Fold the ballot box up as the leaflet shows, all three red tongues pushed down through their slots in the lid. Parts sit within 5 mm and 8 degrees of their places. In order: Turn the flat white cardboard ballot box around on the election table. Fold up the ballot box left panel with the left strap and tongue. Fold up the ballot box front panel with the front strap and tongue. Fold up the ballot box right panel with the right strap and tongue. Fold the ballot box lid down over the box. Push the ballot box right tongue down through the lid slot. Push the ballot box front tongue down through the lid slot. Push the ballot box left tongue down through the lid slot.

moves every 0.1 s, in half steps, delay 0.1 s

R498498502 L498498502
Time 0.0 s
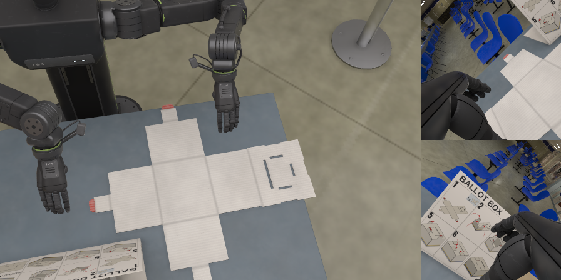C563 R433786361500600500515500401081t513490603i518589604m503590605r489590602l476588586e359737416 L527804426500600500485500599081t513510603i518411604m503410605r489410602l476412586e534793516

B498503497
B494512490
B488524481
B482535472
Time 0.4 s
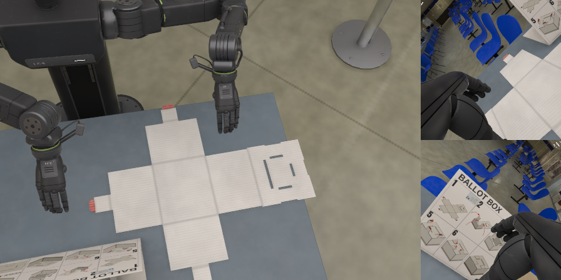C563 R432786363500600500512500401081t513490603i518589604m503590605r489590602l476588586e361737420 L528804425501600501488500599081t513510603i518411604m503410605r489410602l476412586e538793516

B477544464
R504498506 B474552458
B473557454
B472559453
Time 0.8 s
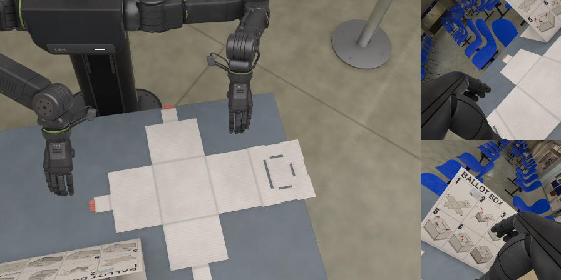C563 R436786375500600500500500400081t513490603i518589604m503590605r489590602l476588586e371737439 L539804425500600500499500600081t513510603i518411604m503410605r489410602l476412586e559793513

B472557454
B474553457
B477547462
B481538469
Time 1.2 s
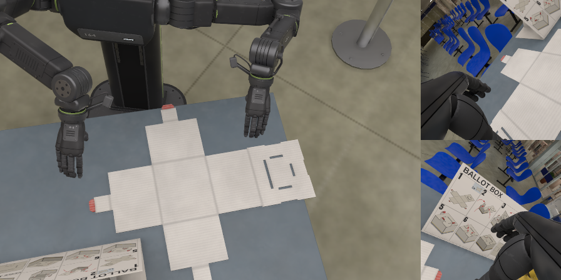C563 R441786386500600500488500401081t513490603i518589604m503590605r489590602l476588586e385738458 L550804423500600500512500599081t513510603i518411604m503410605r489410602l476412586e580792507

B486528477
B492516487
hold
hold
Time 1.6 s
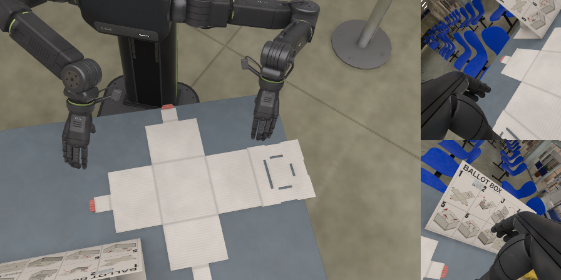C563 R443786389500600500483500401081t513490603i518589604m503590605r489590602l476588586e390738464 L553804421500600500517500599081t513510603i518411604m503410605r489410602l476412586e587792504

hold
hold
hold
hold
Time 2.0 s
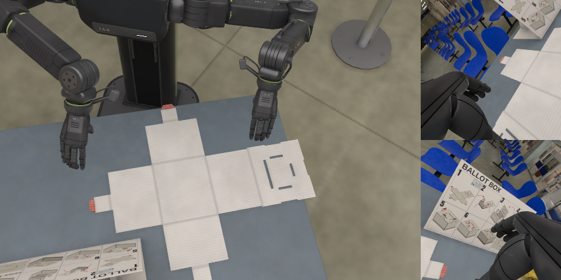C563 R442786389500600500483500401081t513490603i518589604m503590605r489590602l476588586e390738464 L553804421500600500517500599081t513510603i518411604m503410605r489410602l476412586e587792504

hold
hold
hold
hold
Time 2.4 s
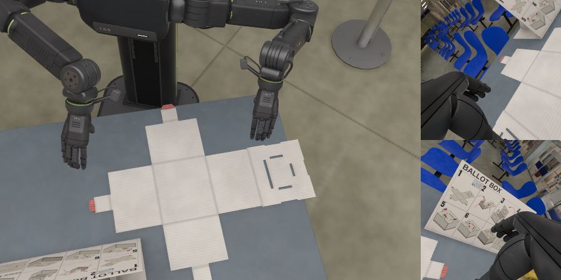C563 R443786389500600500483500401081t513490603i518589604m503590605r489590602l476588586e390737464 L553804421500600500517500599081t513510603i518411604m503410605r489410602l476412586e587792505

hold
hold
Li499500500m500510501r500506501l500501500
Li497500500m500537490r500528499l501515506
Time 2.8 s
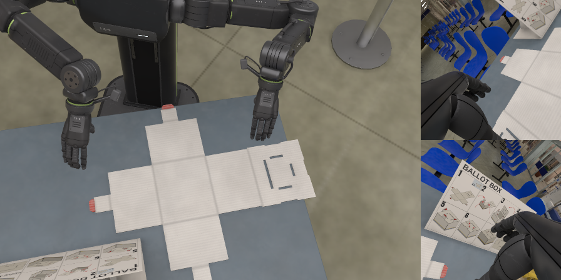C563 R443786389500600500483500401081t513490603i518589604m503590605r489590602l476588586e390737464 L553804421500600500516500599081t513510603i517411604m503413606r489411602l476413586e587793505

Li496500500m501549469r501551479l504541500
Li496500500m502535462r502546457l506552478
Lm501515472r499523460l504535462
Lr500505478l502512468
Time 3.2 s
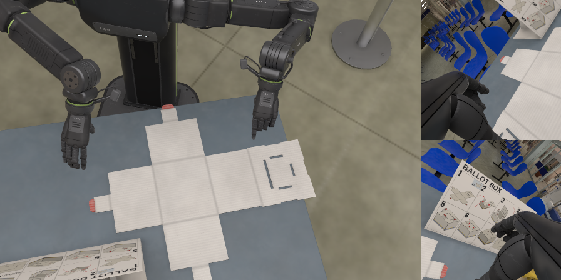C563 R443786389500600500483500401081t513490603i518589604m503590605r489590602l476588586e390737464 L553804421500600500517500599061t513510603i513412604m505462569r490466564l482467567e587793505

Lm500502494r501501495l500499485
Lr501500498l500500495
Lr501500498l500500497
Ri499500500m500490501r500495501l500499500 Lr500500497
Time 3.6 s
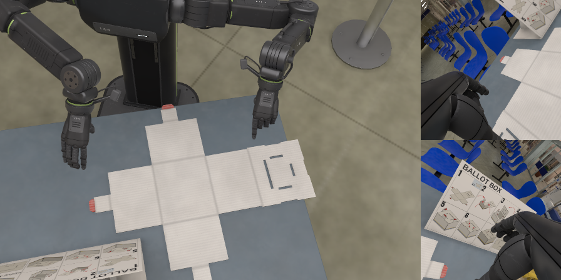C563 R443786389500600500483500401081t513490603i518589604m503590605r489590602l476588586e390737464 L553804421500600500517500599060t513511603i513412604m505464563r491466558l482467552e587793505

Ri497500500m500463490r500472498l501485506 Lr500500498
Ri496500500m501451469r501448478l504459500
Ri496500500m502465462r502455460l506448478
Rm501485472r500477459l504465462
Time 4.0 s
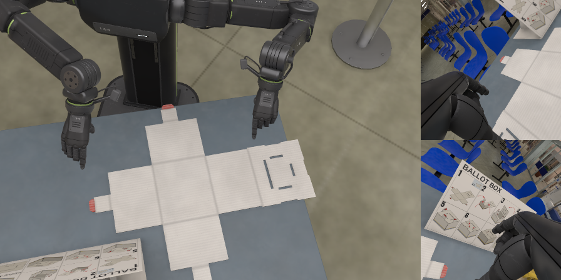C563 R443786389500600500483500401062t513490603i514589604m504540577r491539580l481545584e390737464 L553804421500600500517500599060t513511603i513412604m505464563r492466556l482467550e587793505

Rl502488468
Rm500498494l500501485
Rr501499497l500500495
Rr501500499l500500497
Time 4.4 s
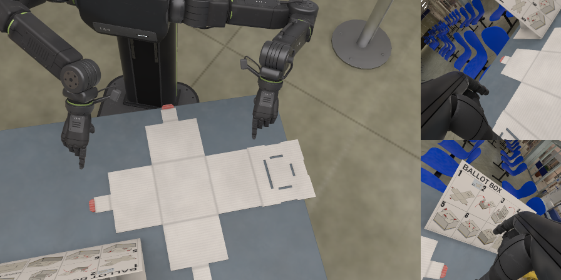C563 R443786389500600500483500401061t513489603i513589604m505536564r491534557l482533553e390737464 L553804421500600500517500599060t513511603i513412604m505464563r492466556l482467550e587793505

Rr501500499 L498500502
L500504500502502502500
L502508498502502504500e498508494
L504514494504504506500e498514492
L504520492504506508500e498522494
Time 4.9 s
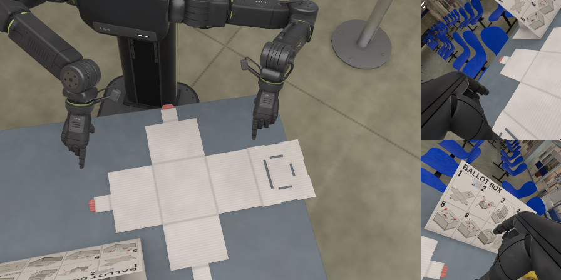C563 R443786389500600500483500401061t513489603i513589604m505536563r492534556l482533550e390737464 L553805421499600501517499598060t513511603i513412604m505464563r492466556l482467550e587794504

L502526490504508510500e496524490
L503532486506510512500e496528488
L499538484505512514500e495532484
L497542480507514514500e493536476
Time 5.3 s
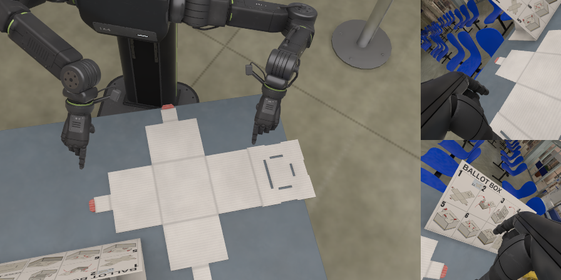C563 R443786389500600500483500401061t513489603i513589604m505536563r492534556l482533550e390737464 L554810419493600504522497597060t513511603i513412604m505464563r492466556l482467550e586798502

L491546476505516516500e491538472
L485550471505518516500e489538466
L477554467505522518500e487538461
L471556465505524516500e486536455
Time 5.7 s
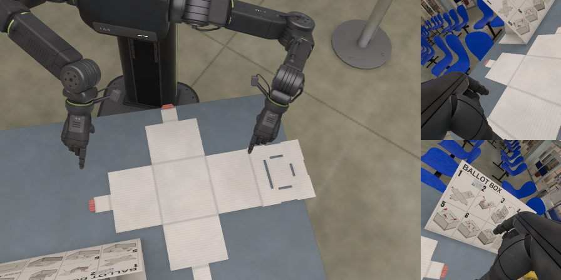C563 R443786389500600500483500401061t513489603i513589604m505536563r492534556l482533550e390738464 L553817415485598509530496595060t513511603i513412604m505464563r492466556l482467550e585803499

L464556461503528516500e482534447
L456556458503530514500e480532443
L450554456501532514500e478524437
L446550454500532510500e477518433
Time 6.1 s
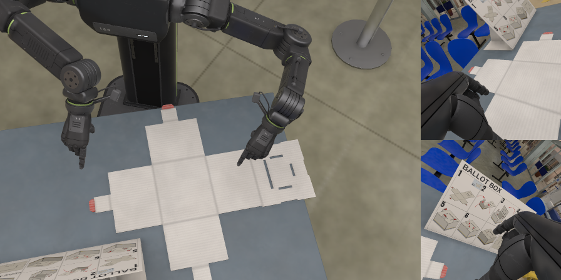C563 R443786389500600500483500401061t513489603i513589604m505536563r492534556l482533550e390737464 L546828407477596516547496588060t513511603i513412604m505464563r492466556l482467550e582809488

L444546452498532508500e475512431
L444540452498532504500e473506429
L446534452496534500500e473494427
L452528454494532496500e475484429
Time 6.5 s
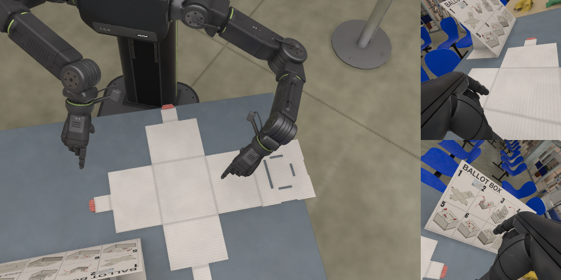C563 R443786389500600500483500401061t513489603i513589604m505536563r492534556l482533550e390737464 L537836399477595521564498577060t513511603i513412604m505464563r492466556l482467550e577810476

L458524454492532492500e475474431
L470518455492528490500e476468437
L482510457491526486500e478458441
L494504460491522484500e480456447
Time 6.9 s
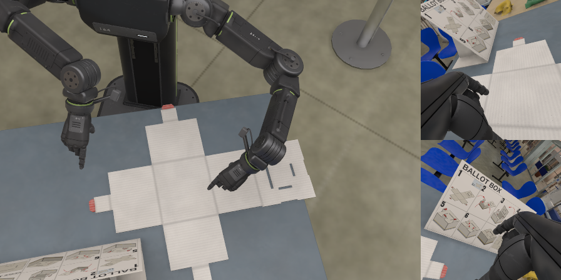C563 R443786389500600500483500401061t513489603i513589604m505536563r492534556l482533550e390737464 L531840392483596523575498566060t513511603i513412604m505464563r492466556l482467550e574807467

L503498462491520482500e480454451
L513494462491518482500e482452459
L523488465489514480500e485448465
L531484467489512480500e487448471
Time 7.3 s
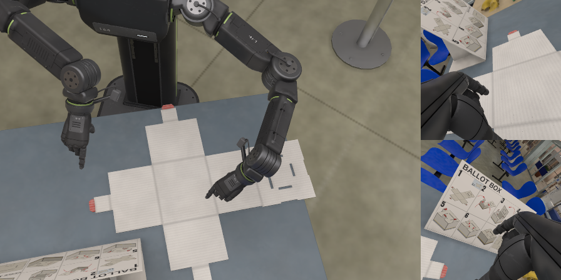C563 R443786389500600500483500401061t513489603i513589604m505536563r492534556l482533550e390737464 L532841384497598519583492555060t513511603i513412604m505464563r492466556l482467550e571797458

L535480473491510480500e489454480
L537478475491508482500e489460480
L535478479493504484500e491462484
L533480483493504486500e492468488
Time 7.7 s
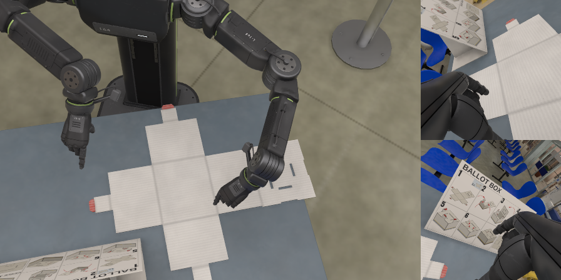C563 R443786389500600500483500401061t513489603i513589604m505536563r492534556l482533550e390737464 L539838379509599514585486550060t513511603i513412604m505464563r492466556l482467550e569790455

L528482489494502488500e494474490
L522484493494502490500e496482494
L514488497e498488496
hold
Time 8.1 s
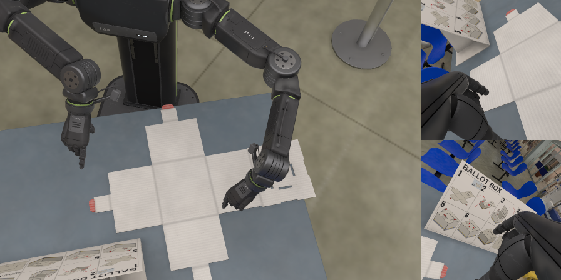C563 R443786389500600500483500401061t513489603i513589604m505536563r492534556l482533550e390737464 L543836376515598511585482550060t513511603i513412604m505464563r492466556l482467550e569787454

L502496502
L500498502
hold
hold
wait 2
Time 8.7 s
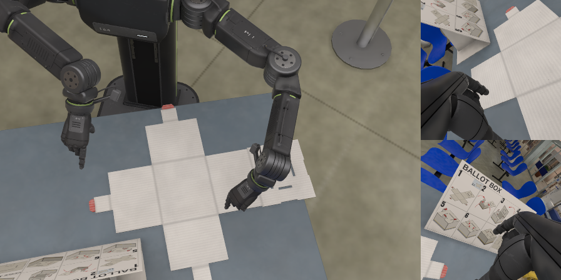C563 R443786389500600500483500401061t513489603i513589604m505536563r492534556l482533550e390737464 L544835376516598510585481550060t513511603i513412604m505464563r492466556l482467550e569786454

L498496504
L496496506
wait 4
R502502504500500496500
R516508509503502486500
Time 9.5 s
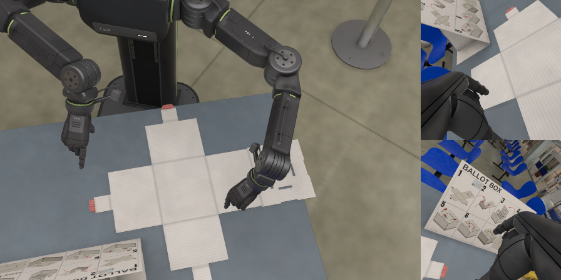C563 R443786389500600500483500401061t513489603i513589604m505536563r492534556l482533550e390737464 L544835376516598510585481550060t513511603i513412604m505464563r492466556l482467550e569786455

R537516517509506468500e500508492
R565524527516512449500e500512490
R595528538527520425500e498516488
R618524551538532403500e495522484
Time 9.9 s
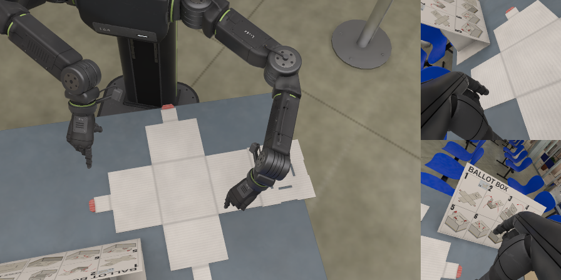C563 R449789391514599504481507402061t513489603i513589604m505536563r492534556l482533550e389738464 L544835376516598510585481550060t513511603i513412604m505464563r492466556l482467550e569786455

R634512559552544386500e491528482
R642490562569560371500e487532481
R638466555590574359500e485538479
R621444539612588350500e483542477
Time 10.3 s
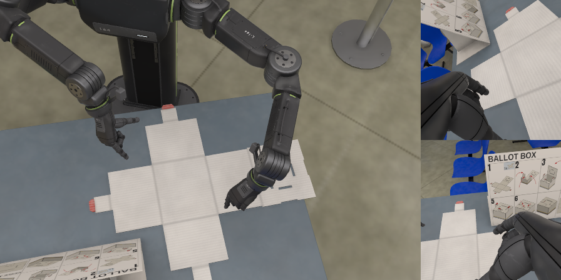C563 R472791400570570517475546414061t513489603i513589604m505536563r492534556l482533550e388742461 L544835376516598510585481550060t513511603i513412604m505464563r492466556l482467550e569786455

R592430512634602347500e479548475
R553432480650608350500e479552475
R518448451654604358500e481560471
R485476429649600370500
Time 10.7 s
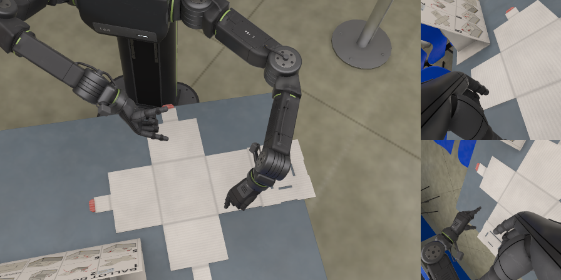C563 R492777402595479476518597486061t513489603i513589604m505536563r492534556l482533550e385750457 L544835376516598510585481550060t513511603i513412604m505464563r492466556l482467550e569786455

R457516416645598384500
R437560417644600398500e485582471
R424602435648600412500e489582474
R421640465649598426500e491580478
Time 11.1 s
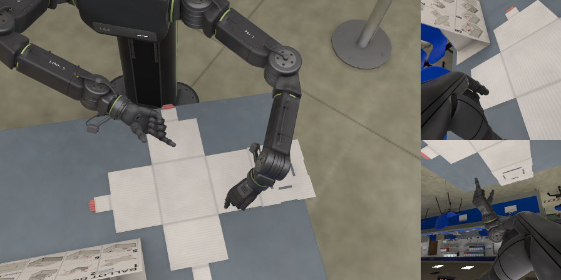C563 R484779386542481411580554526061t513489603i513589604m505536563r492534556l482533550e383762453 L544835376516598510585481550060t513511603i513412604m505464563r492466556l482467550e569786455

R426664505648592442500e493576482
R436672544646586456500e495570486
R447664578639576469500e494566490
R458646602631566479500e498558492
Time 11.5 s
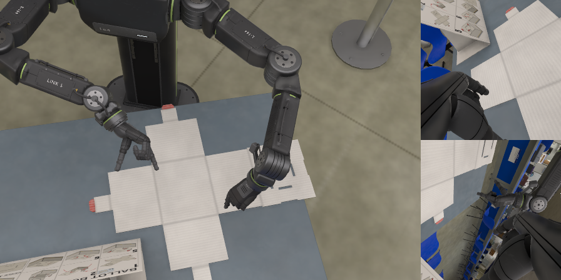C563 R471808386497554416600508502061t513489603i513589604m505536563r492534556l482533550e381774450 L544835376516598510585481550060t513511603i513412604m505464563r492466556l482467550e569786455

R467620619621554489500e500550494
R475592621608544494500e500544496
R482566615592532500500e498540498
R486546600576524503500
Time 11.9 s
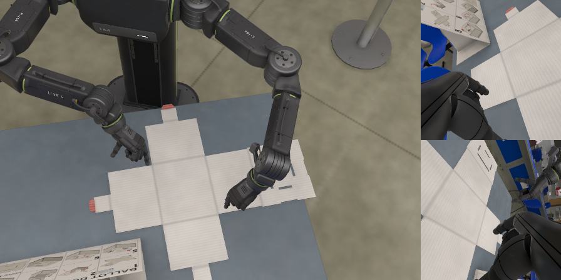C563 R465829406484595471597508475061t513489603i513589604m505536563r492534556l482533550e380782450 L544835376516598510585481550060t513511603i513412604m505464563r492466556l482467550e569786455

R491528580558516502500
R494516554538510501500
hold
R497502514508502500500
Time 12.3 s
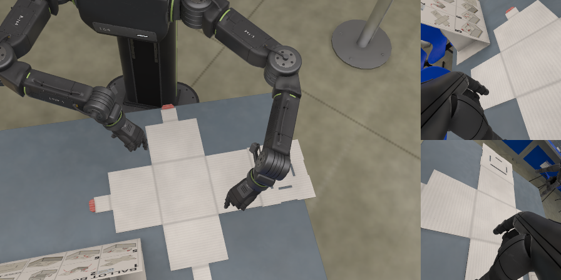C563 R464835419482598503594518471061t513489603i513589604m505536563r492534556l482533550e380785450 L544835376516598510585481550060t513511603i513412604m505464563r492466556l482467550e569786455

hold
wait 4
R498498502
R496498504
hold
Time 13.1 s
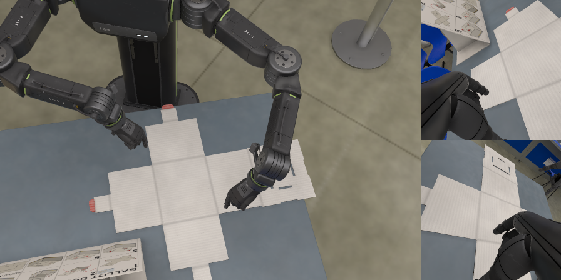C563 R464835420482598505594519471061t513489603i513589604m505536563r492534556l482533550e380785450 L544835376516598510585481550060t513511603i513412604m505464563r492466556l482467550e569786455

hold
hold
R498514502t500501501i500494502 L500514502t500498501i500502501
R498530502t500505501 L500530502t500495501i500505501
R500544502 L498542502i500504501
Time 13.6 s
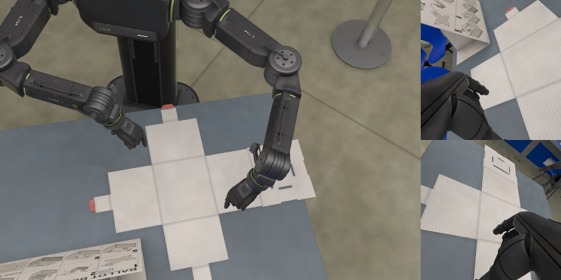C563 R463836420482598505594519471059t513490603i513586605m505536563r492534556l482533550e379786450 L544836376516598510585481550058t513510604i513414605m505464563r492466556l482467550e569786455

R500548502t500504501i500497501 L498546502t500494502i500504501
R500548502500500500500t500514503i500486502m500500498r500500498l500500498 L498546504t500484503i500515502m500500498r500500498l501500498
R498544504t500502500i500500499m500501500r499500500l501500500 L500544504t500499500i500499500m500499500r500500499l501500500
R498530504t500510502i500491501m500500499r500500499l501500499 L500530504t500493501i500509501m500500499r500500499l500500499
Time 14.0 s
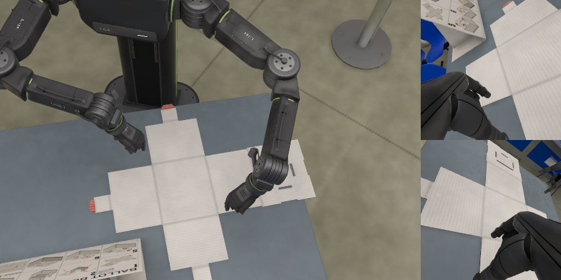C563 R464844420482598506594519471043t513500606i513575607m505536562r492534555l482533549e380790450 L544844376516598510585481550040t513497606i513425607m505464562r492466555l482467549e569789454

R498516504t500494498i500508498m500500501r500500501l500500501 Lt500507498i500493498m500500501r500500501l500500501
Rt501495499 Lt500497500i500503500m500500499r500499500
Rt500494498 Lt500506498i500492498m500500501r500500501
hold
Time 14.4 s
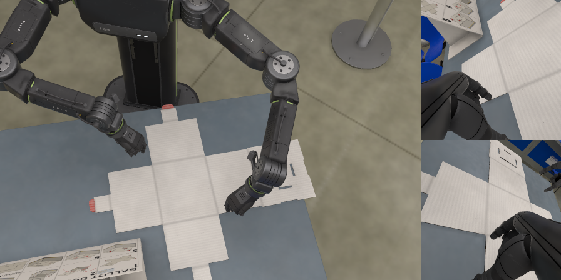C563 R463847420482598506594519471048t513498605i513580606m505536562r492534555l482533550e380792450 L544847376516598510585481550044t513500606i512422606m505464562r492466555l482467550e569790454

Li500495499
R500516502 L498516502
R502546500 L496546502
R504570498 L496568504
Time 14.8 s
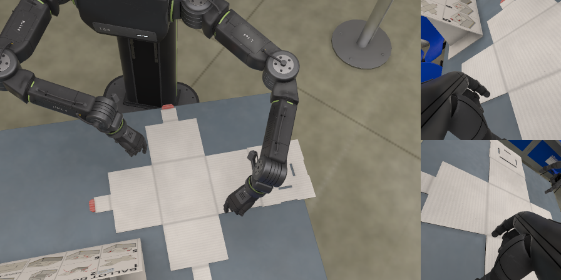C563 R463848420482598506594519471051t513496604i513583605m505536563r492534556l482533550e380793450 L544848376516598510585481550051t513504604i512417605m505464563r492466556l482467550e568791454

R504574498 L494572504
R504562498500500500500 L494560506
R502546498 L494546506
R504530498 L492530508
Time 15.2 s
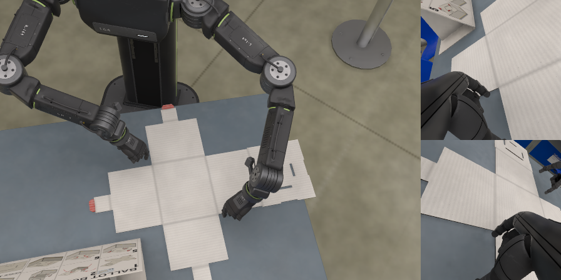C563 R464860419482598506594519471051t513496604i513583605m505536563r492534556l482533550e382800450 L544860377516598510585481550051t513504604i512417605m505464563r492466556l482467550e567795453

R508516496500498500500e518506495 L490514510500502498500
R508506498 L491504518e504494502
R504504504 L497502528500500500500
R500504512 L506502544500496500500
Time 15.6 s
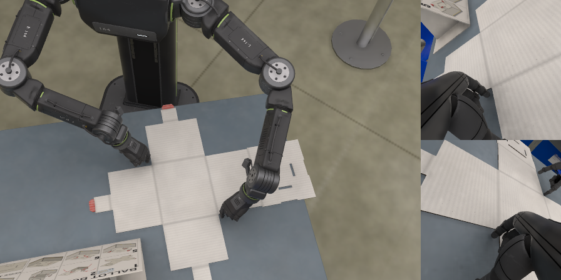C563 R466862419482598506594519472050t513496604i512580606m505536563r492534556l482533550e384800450 L542863378517598510585481549051t513504604i512417605m505464563r492466556l482467550e568795454

R495504522500498502500i501504500 L514502565500494500500
R493504530i502505500 L521500581500492500500i502502501
R491502532 L523500589502492500500
R491502528500498502500 L522500591502490500500i502504501
